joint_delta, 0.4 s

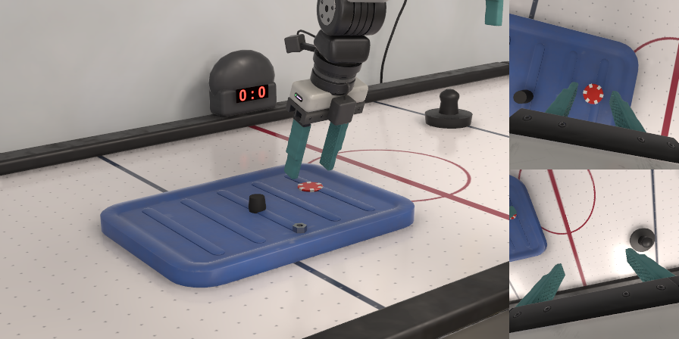R joints -5 34 -5 87 -8 60 5, 653 -165 279, 0 0 -100, 0 -100 0, 110. L joints -6 63 -6 73 -11 25 13, 809 111 59, 34 0 -94, 0 -100 0, 58. Camera -170 882 454, 79 -54 -31, -57 -82 -2

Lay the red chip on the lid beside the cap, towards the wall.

L504530500477501492499500
